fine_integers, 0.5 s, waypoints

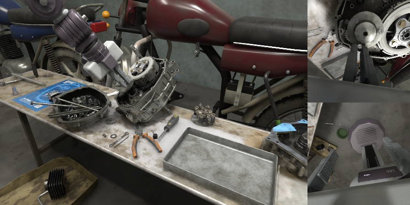R 306 43 493, 0 0 -100, 0 -100 0, 104. L 376 610 153, 59 10 -80, 73 37 58, 8. Camera 287 14 406, 25 85 -47, 96 -29 0
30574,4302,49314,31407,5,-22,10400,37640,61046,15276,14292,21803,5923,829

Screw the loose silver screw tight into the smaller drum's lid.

30579,4336,49308,31399,20,-31,10400,37158,61066,14837,23244,14943,8513,571
